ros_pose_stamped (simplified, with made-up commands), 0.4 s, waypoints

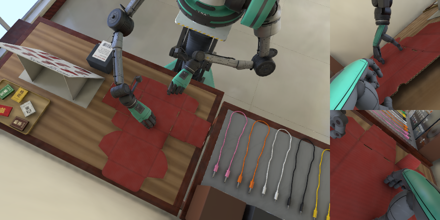R 572 -69 16, 1 2 -100, 17 99 2, 86, tips 16 -6 124, 21 96 126, 3 95 124, -12 97 122, -28 96 106. L 395 -3 26, 42 -10 -90, -88 19 -43, 30, tips 15 -16 107, 16 -78 107, 6 -44 74, -10 -40 66, -22 -39 59. Base. Camera 822 120 975, -32 -11 -94, -42 91 3
right_pose: {position: {x: 0.5719, y: -0.0693, z: 0.0157}, orientation: {x: 0.086, y: 0.996, z: 0.008, w: 0.004}}
right_gripper: {position: 0.0865}
right_thumb: {thumb_x: 0.0160, thumb_y: -0.0063, thumb_z: 0.1235}
right_index: {index_x: 0.0207, index_y: 0.0957, index_z: 0.1259}
right_middle: {middle_x: 0.0033, middle_y: 0.0947, middle_z: 0.1243}
right_ring: {ring_x: -0.0124, ring_y: 0.0973, ring_z: 0.1216}
right_little: {little_x: -0.0279, little_y: 0.0964, little_z: 0.1064}
left_pose: {position: {x: 0.3950, y: -0.0025, z: 0.0263}, orientation: {x: -0.613, y: 0.759, z: -0.176, w: 0.135}}
left_gripper: {position: 0.0296}
left_thumb: {thumb_x: 0.0154, thumb_y: -0.0163, thumb_z: 0.1070}
left_index: {index_x: 0.0159, index_y: -0.0780, index_z: 0.1073}
left_middle: {middle_x: 0.0062, middle_y: -0.0437, middle_z: 0.0740}
left_ring: {ring_x: -0.0100, ring_y: -0.0398, ring_z: 0.0658}
left_little: {little_x: -0.0215, little_y: -0.0394, little_z: 0.0593}
base: {forward: 0.0000, left: 0.0000, turn_left: 0.000}

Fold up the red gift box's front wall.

right_pose: {position: {x: 0.5701, y: -0.0705, z: 0.0004}, orientation: {x: 0.084, y: 0.996, z: -0.003, w: -0.004}}
right_gripper: {position: 0.0836}
right_thumb: {thumb_x: 0.0151, thumb_y: -0.0016, thumb_z: 0.1246}
right_index: {index_x: 0.0209, index_y: 0.0954, index_z: 0.1259}
right_middle: {middle_x: 0.0036, middle_y: 0.0972, middle_z: 0.1256}
right_ring: {ring_x: -0.0125, ring_y: 0.0972, ring_z: 0.1217}
right_little: {little_x: -0.0282, little_y: 0.0978, little_z: 0.1057}
left_pose: {position: {x: 0.4101, y: -0.0028, z: 0.0431}, orientation: {x: -0.613, y: 0.760, z: -0.171, w: 0.132}}
left_gripper: {position: 0.0271}
left_thumb: {thumb_x: 0.0144, thumb_y: -0.0188, thumb_z: 0.1054}
left_index: {index_x: 0.0158, index_y: -0.0781, index_z: 0.1072}
left_ring: {ring_x: -0.0100, ring_y: -0.0399, ring_z: 0.0661}
left_little: {little_x: -0.0212, little_y: -0.0394, little_z: 0.0596}
base: {forward: 0.0000, left: -0.0001, turn_left: 0.000}
